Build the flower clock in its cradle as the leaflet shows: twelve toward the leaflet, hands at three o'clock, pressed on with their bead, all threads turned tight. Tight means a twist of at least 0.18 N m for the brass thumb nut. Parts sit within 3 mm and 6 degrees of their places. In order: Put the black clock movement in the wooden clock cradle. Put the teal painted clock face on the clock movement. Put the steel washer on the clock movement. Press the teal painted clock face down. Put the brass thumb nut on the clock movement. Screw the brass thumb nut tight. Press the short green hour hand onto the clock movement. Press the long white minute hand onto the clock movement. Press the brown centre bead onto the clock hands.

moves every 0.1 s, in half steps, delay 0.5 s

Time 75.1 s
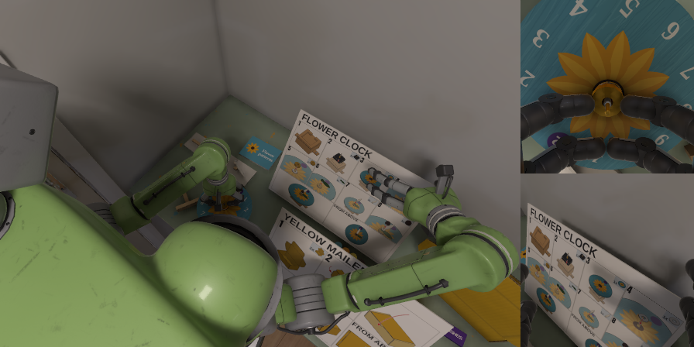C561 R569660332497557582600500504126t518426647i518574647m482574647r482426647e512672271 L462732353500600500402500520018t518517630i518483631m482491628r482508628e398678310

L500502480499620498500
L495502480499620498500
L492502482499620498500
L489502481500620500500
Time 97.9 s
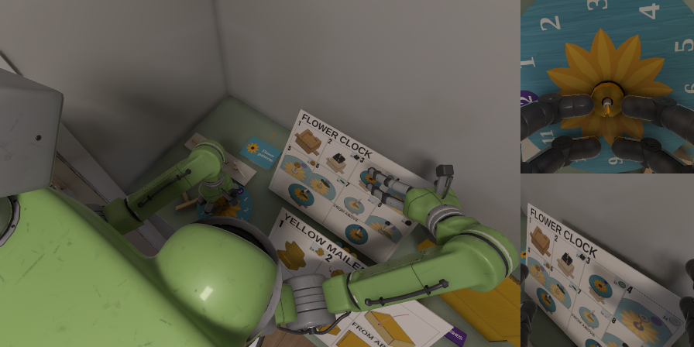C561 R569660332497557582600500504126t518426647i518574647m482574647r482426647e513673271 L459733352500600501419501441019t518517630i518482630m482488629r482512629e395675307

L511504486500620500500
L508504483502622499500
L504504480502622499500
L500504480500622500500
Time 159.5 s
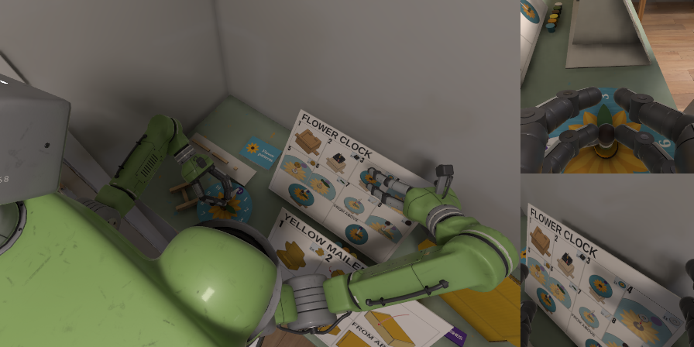C561 R569660332497557582600500504126t518426647i518574647m482574647r482426647e514674271 L462720347561553442431499427009t518512646i518487646m482486647r482514647e394678313

Lr500481491
L497502499m500520491
Lr500480491
hold
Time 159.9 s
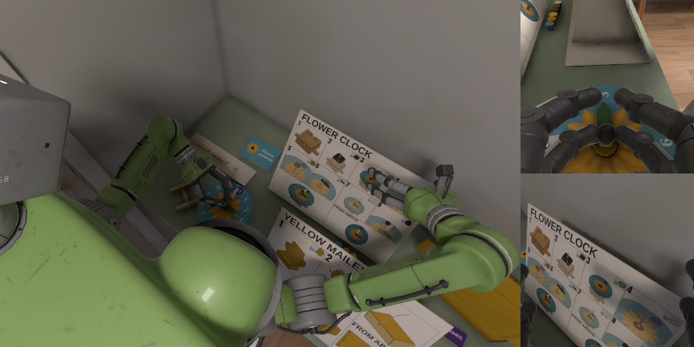C561 R569660332497557582600500504126t518426647i518574647m482574647r482426647e514674271 L462721347561553442431499427009t518512646i518487646m482486647r482514647e394678313

hold
L497504499m500521491
L497506499r500479491
L497508499
L497510499
L497512497
L497512499m500521490r500478490
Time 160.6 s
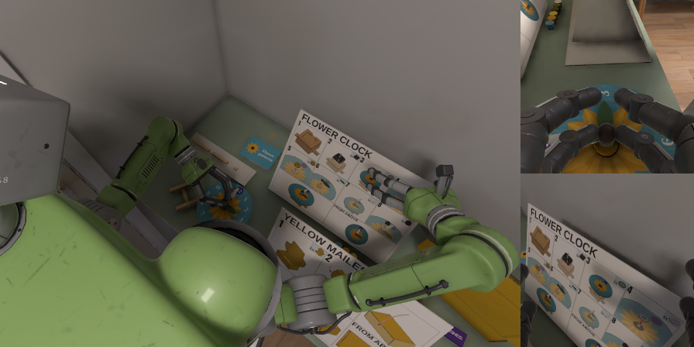C561 R569660332497557582600500504126t518426647i518574647m482574647r482426647e514674271 L462721347562553442431500427009t518512646i518487646m482486647r482514647e394678314

Lm500522490
hold
L497506497r500477490
L497502497
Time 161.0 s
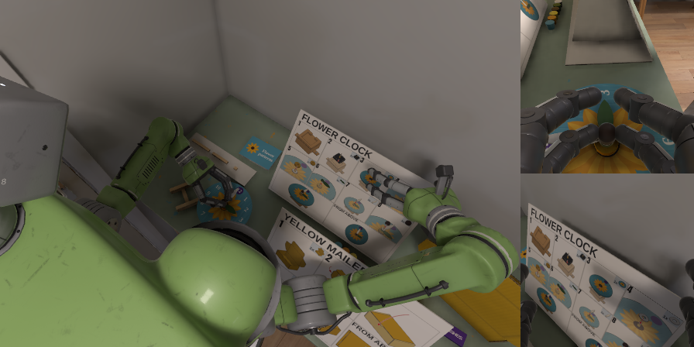C561 R569659331497557582600500504126t518426647i518574647m482574647r482426647e514674271 L462722348562553442431500427009t518512646i518487646m482486647r482514647e394679314

L497498499
L497496499r500477489
L497496497r500476489
L497496497m500522490
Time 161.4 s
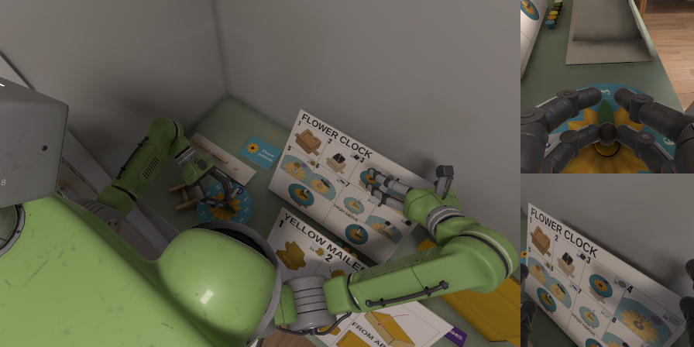C561 R569659331497557582600500504126t518426647i518574647m482574647r482426647e514674271 L462722347562553442431500427009t518512646i518487646m482486647r482514647e394679314

Lm500523490
hold
Lt500503500i500497500m500520490r500479489
L497500499t500509500i500491500m500513492r500485491
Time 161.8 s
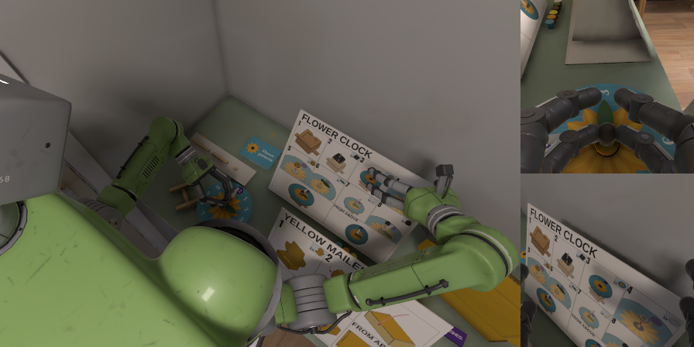C561 R569660332497557582600500504126t518426647i518574647m482574647r482426647e514674271 L462722348561553442431499427009t518512646i518487646m482486647r482514647e394678314

Lt500511500i500489500m500509492r500489491
L497500499m500508493r500491492
Lm500507495r500493494
Lm500505497r500495497
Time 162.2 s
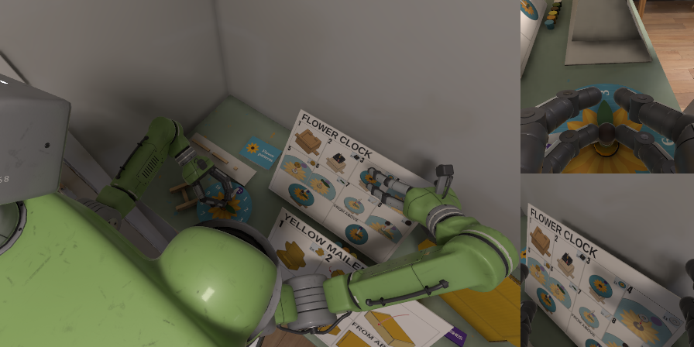C561 R569659332497557582600500504126t518426647i518574647m482574647r482426647e514674271 L462722347561553442431499427009t518513646i518487646m482486647r482514647e394678313

Lm500504498r500496498
Lm500502499r500498499
Lm500501500r500499500
Lm500499501r500501501
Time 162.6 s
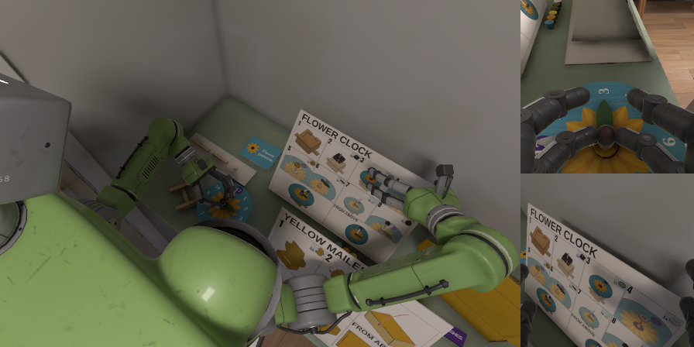C561 R569660332497557582600500504126t518426647i518574647m482574647r482426647e514674271 L462722347561553442431499427031t518524646i518477646m482485643r482514643e394678313

Lm500498502r500502502
L497500499m500497502r500504502
Lm500495502r500506502
Lm500495502r500506502
Lm500496501
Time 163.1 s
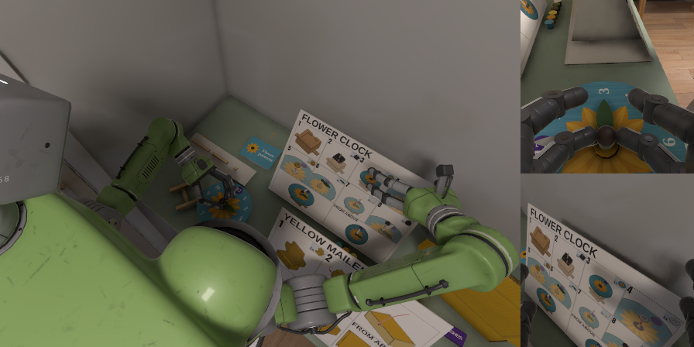C561 R569660332497557582600500504126t518426647i518574647m482574647r482426647e514674271 L462722347561553442431499427032t518524646i518476646m482484643r482515643e394678313

L499488498t500504500i500496500m500493501r500507501
L499468498
L516450497500494500500m500496500r500504500
L546444494500486500500
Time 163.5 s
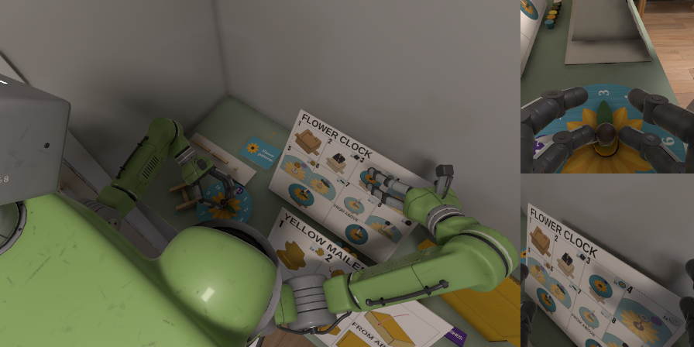C561 R569660332497557582600500504126t518426647i518574647m482574647r482426647e514674271 L462722347561553442431499427032t518524646i518476646m482481645r482519645e394678314

L568442486501474502500
L572442476503460503500
L561444470503452503500
L536450468503450503500
